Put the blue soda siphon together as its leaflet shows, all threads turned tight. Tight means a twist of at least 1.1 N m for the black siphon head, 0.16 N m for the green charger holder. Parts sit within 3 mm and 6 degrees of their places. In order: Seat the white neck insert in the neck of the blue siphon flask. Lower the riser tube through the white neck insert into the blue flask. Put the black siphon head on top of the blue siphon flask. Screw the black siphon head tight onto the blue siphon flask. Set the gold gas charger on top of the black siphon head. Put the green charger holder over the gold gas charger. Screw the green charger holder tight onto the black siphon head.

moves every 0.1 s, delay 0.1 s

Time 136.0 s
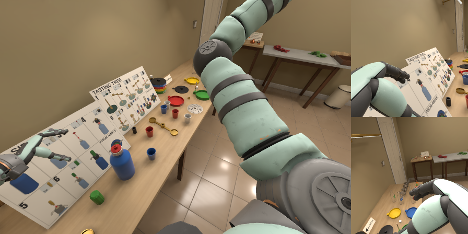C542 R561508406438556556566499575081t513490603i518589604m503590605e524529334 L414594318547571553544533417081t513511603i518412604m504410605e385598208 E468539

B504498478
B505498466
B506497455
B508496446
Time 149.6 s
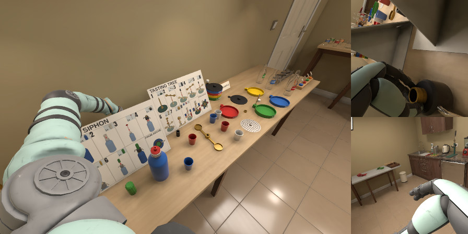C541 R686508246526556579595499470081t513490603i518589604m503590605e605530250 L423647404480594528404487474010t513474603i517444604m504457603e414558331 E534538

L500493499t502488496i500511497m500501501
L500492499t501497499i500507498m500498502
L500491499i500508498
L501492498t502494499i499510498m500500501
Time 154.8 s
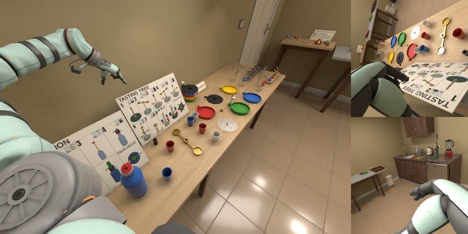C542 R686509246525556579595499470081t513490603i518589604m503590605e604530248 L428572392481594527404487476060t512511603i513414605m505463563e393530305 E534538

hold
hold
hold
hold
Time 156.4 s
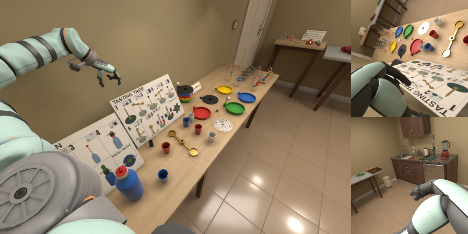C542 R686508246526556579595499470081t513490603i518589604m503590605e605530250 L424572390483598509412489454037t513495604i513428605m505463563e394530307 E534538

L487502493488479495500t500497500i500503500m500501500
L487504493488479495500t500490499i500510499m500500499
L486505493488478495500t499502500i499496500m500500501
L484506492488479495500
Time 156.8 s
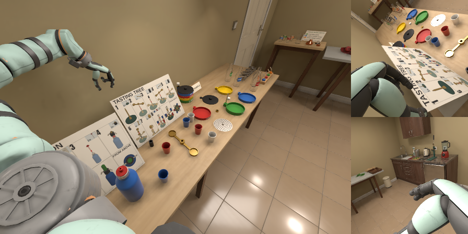C542 R686508246526556579595499470081t513490603i518589604m503590605e605530250 L418574387492599486431484429024t513487604i513436605m505464562e394530307 E534538

L483508491488479495500t500504501
L483511490488479495500i500498500
L482514489488479495500
L480519489489480495500
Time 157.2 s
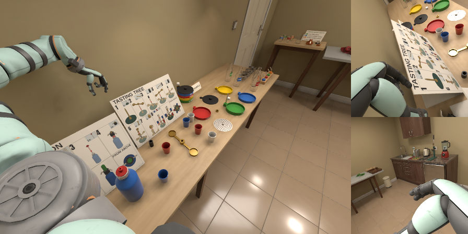C542 R686508246526556579595499470081t513490603i518589604m503590605e605530250 L411578383508594467455474414028t512489605i512432605m505463563e393530306 E534538

L480524488490482496500
L482529488491484497500
L483534488492487497500
L486538489494490498500
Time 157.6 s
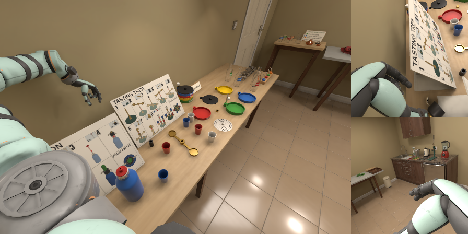C542 R686508246526556579595499470081t513490603i518589604m503590605e605530250 L403589378525587457478461410028t513489605i512432605m505463563e393531305 E534538

L488540490496493499500
L491540492498495499500
L493541493499496499500
L495541493
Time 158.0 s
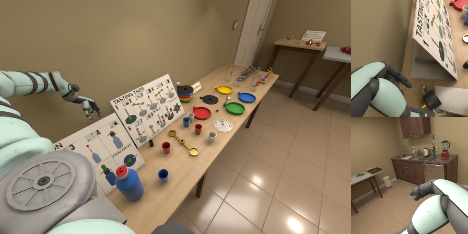C542 R686508246526556579595499470081t513490603i518589604m503590605e605530250 L398605375532583454487456411028t513489605i512432605m505463563e394533308 E534538

L497541494500499500500
L499542495
L500542497
L501539497
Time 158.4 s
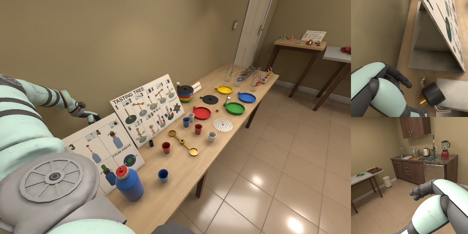C542 R686508246526556579595499470081t513490603i518589604m503590605e605530250 L396627372535582454489454412028t513489605i512432605m505463563e399539317 E534538

L501535497
L502528498
L502519498
L501511498
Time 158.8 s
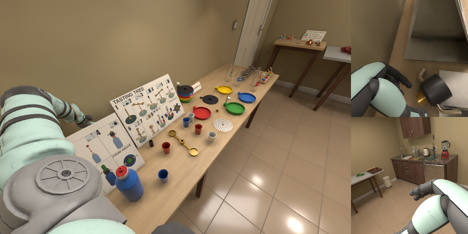C542 R686508246526556579595499470081t513490603i518589604m503590605e605530250 L397642371535582454490454412028t513489605i512432605m505463563e403550322 E534538

L501505499
L501501499
hold
L500498499
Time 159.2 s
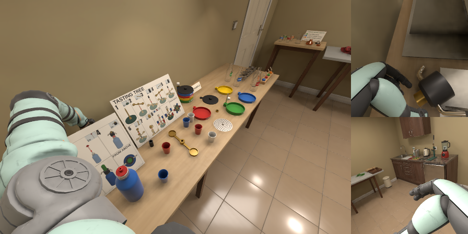C542 R686508246526556579595499470081t513490603i518589604m503590605e605530250 L397648372534582454490455411028t513489605i512432605m505463563e403553323 E534538

hold
Lt500498499i500502500
L501500498t501492499i501507500m500500499
L502504498500500501500t500499500i500502500m499500500
L503509497m500501500
L503512497500501502500m500500501
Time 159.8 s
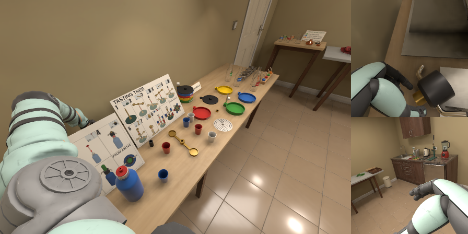C542 R686508246526556579595499470081t513490603i518589604m503590605e605530250 L398649371534582454490455411022t513485604i513436605m505463562e404554324 E534538

L503512497
L502510497501501501500
L502506497
L501502498500500501500m500500499
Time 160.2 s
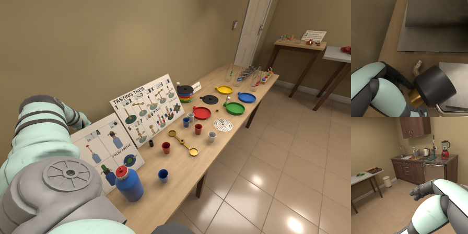C542 R686508246526556579595499470081t513490603i518589604m503590605e605530250 L398655370532583454490455411025t513487605i512435605m505463563e405557324 E534538

hold
hold
L501499498t500496500i500502500
Lt500494500i500505500
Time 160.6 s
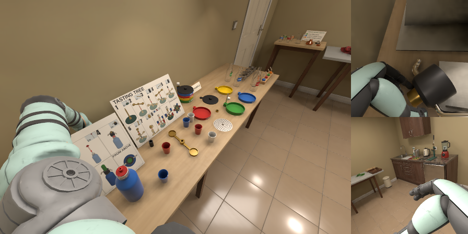C542 R686508246526556579595499470081t513490603i518589604m503590605e605530250 L399656370531583454490454412025t513487605i512435605m505463562e405558325 E534538

L500498499
Lt500495500i500504500
Lt500495500i500504500
Li500504500
Lt500495500i500504500
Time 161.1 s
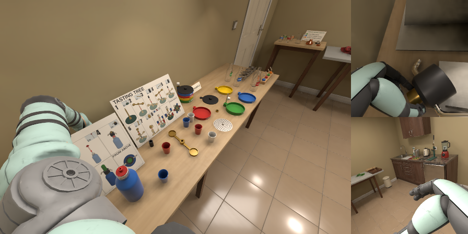C542 R686508246526556579595499470081t513490603i518589604m503590605e605530250 L399656370531583454490454412016t513480605i513440605m505463562e405558325 E534538

Lt500500499i500504500
Li500504500
Lt500497499i500502499
Lt500489498i501507498m500500499
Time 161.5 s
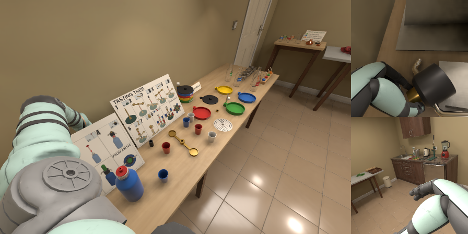C542 R686508246526556579595499470081t513490603i518589604m503590605e605530250 L399656370531583454490454412012t513479604i513444605m505463562e405558325 E534538

Lt501483496i502512496m500500497
Lt501483496i502514496
Lt502485496i502515496m500500497
Lm500500497
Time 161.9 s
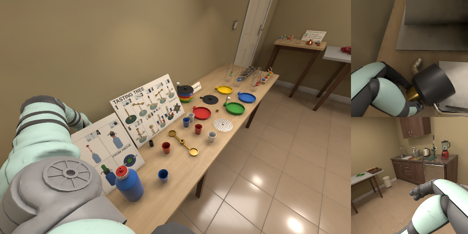C542 R686508246526556579595499470081t513490603i518589604m503590605e605530250 L399656370531583454490454412008t512475604i513444605m505463560e405558325 E534538

Li502515495
Lm500500497
hold
L500497499
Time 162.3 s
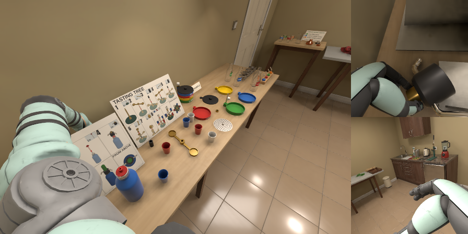C542 R686508246526556579595499470081t513490603i518589604m503590605e605530250 L399656370531583454490455411008t513475604i513445605m505463557e405558325 E534538

L499495499m500500498
L498492499
L498490499
L497487499501499500500m500499499
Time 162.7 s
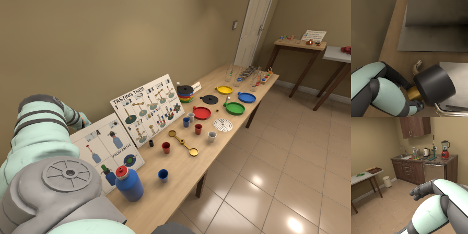C542 R686508246526556579595499470081t513490603i518589604m503590605e605530250 L398654370531583454490455411008t513475604i513445605m505463554e405557324 E534538

L496484500
L496482500
L496482500501499501500
L497483501
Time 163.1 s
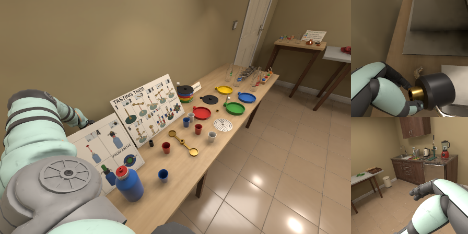C542 R686508246526556579595499470081t513490603i518589604m503590605e605530250 L396648371531584455491456411009t513475604i513445605m505462553e403552323 E534538

L496483501
L496484500501499500500
L497485500
L498488499
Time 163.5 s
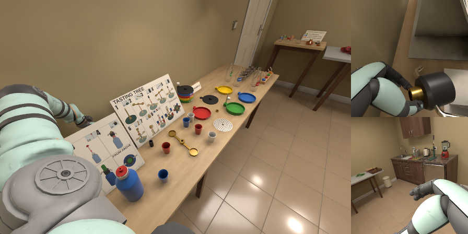C542 R686508246526556579595499470081t513490603i518589604m503590605e605530250 L395642372531585457493457410009t513475604i513445605m505462553e401547321 E534538

L499492499
hold
hold
hold
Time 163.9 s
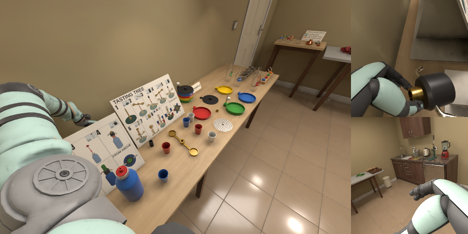C542 R686508246526556579595499470081t513490603i518589604m503590605e605530250 L394640372531585457493457410009t513475604i513445605m505462553e401545320 E534538

L500496499
L500494499
L500492498501500501500
L500489498
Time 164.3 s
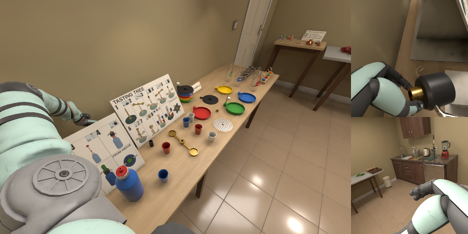C542 R686508246526556579595499470081t513490603i518589604m503590605e605530250 L394639372531585457493457410009t513475604i513445605m505462553e401545320 E534538

L499482498500500501500
L498475499501500502500
L498467499502501504500
L498461499502504505500
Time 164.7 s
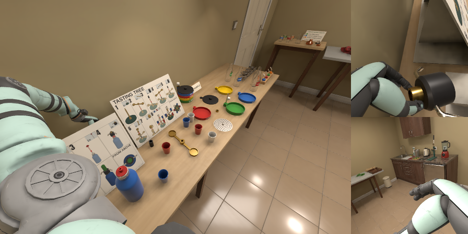C542 R686508246526556579595499470081t513490603i518589604m503590605e605530250 L393630372528586458494458409009t514475604i513445605m505462553e398540316 E534538

L499461500502511505500
L500465500502518506500
L501467501502521506500
L502466502504522506500
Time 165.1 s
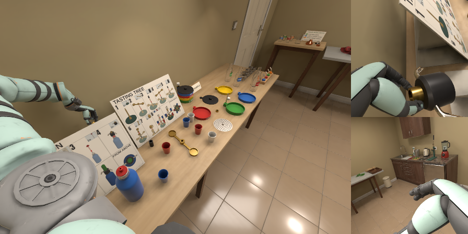C541 R686508246526556579595499470081t513490603i518589604m503590605e605530250 L392615373512590458480460410009t514475604i513445605m505462553e394533308 E534538

L502466501505522506500t500486495m500500499
L503466500505522506500
L504468500506521506500
L505470501507521506500
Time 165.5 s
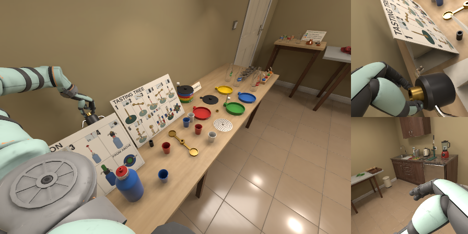C542 R686508246526556579595499470081t513490603i518589604m503590605e605530250 L392601374489593465454464419009t513475604i513445605m505462552e392531303 E534538

L506471501508522505500
L506473501508522504500
L506475501509521504500
L507476500510521503500
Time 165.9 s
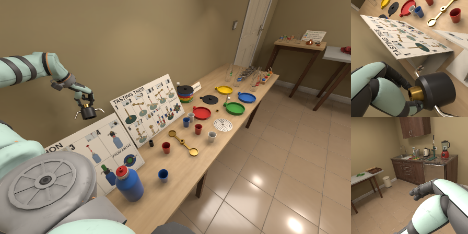C542 R686508246526556579595499470081t513490603i518589604m503590605e605530250 L394589376473595483432469434009t513475604i513445605m505462552e390529298 E534538

L508477499510522502500
L509478499510522501500
L509480499510522500500
L509482499510522500500
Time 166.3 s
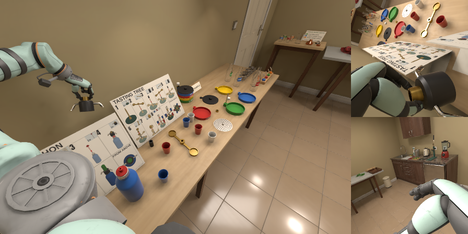C542 R686508246526556579595499470081t513490603i518589604m503590605e605530250 L397580377468594509414475455009t513475604i513445605m505462552e388528293 E534538

L509483498510522499500
L510485497510522498500
L511486497510522497500
L511487496509522496500
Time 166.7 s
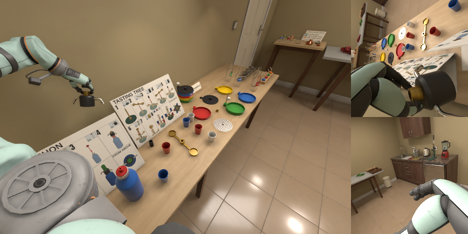C542 R686508246526556579595499470081t513490603i518589604m503590605e605530250 L402574378477592533403482484009t513475604i513445605m505462552e387528290 E534538

L511489496509522495500
L511490495509522495500
L512492493508523495500e499506503
L513493492507523494500e499508505
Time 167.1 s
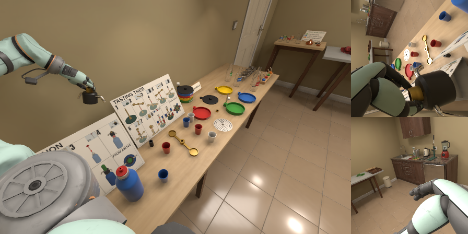C542 R686508246526556579595499470081t513490603i518589604m503590605e605530250 L407570377495587548401488511009t513475604i513445605m505462552e386529289 E534538

L514495491506523494500
L514497490505523494500
L515498488504523493500
L515499486503523493500
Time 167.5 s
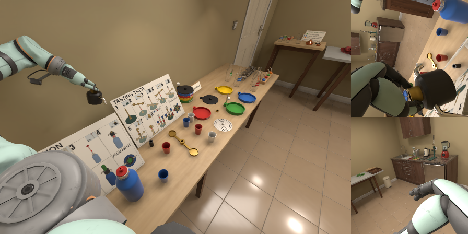C542 R686508246526556579595499470081t513490603i518589604m503590605e605530250 L415568373525581553413495548009t513475604i513445605m505462552e386532291 E534538

L516501484503523494500
L517502483502523495500
L517503480501523497500
L518505478500523498500
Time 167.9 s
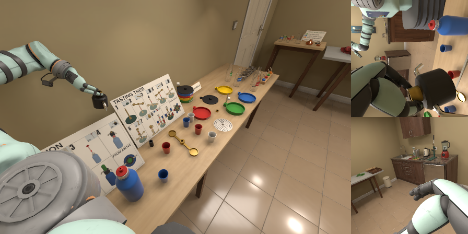C542 R686508246526556579595499470081t513490603i518589604m503590605e605530250 L423569366549576543435500576009t513475604i513445605m505462552e388531295 E534538

L518506475500523499500
L518507473500523500500
L518509471500522501500
L517510470500521500500
